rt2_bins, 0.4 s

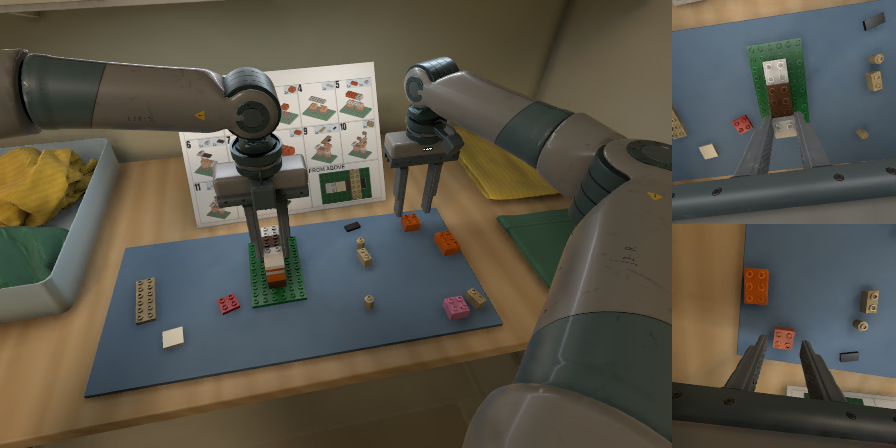R 709 -395 59, 0 0 -100, -11 99 0, 48. L 576 -120 102, 0 0 -100, 11 -99 0, 31. Camera 94 -183 585, 74 -7 -67, -10 -100 -1

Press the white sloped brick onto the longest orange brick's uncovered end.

0 128 128 128 128 128 128 160 126 128 126 128 128 128 215
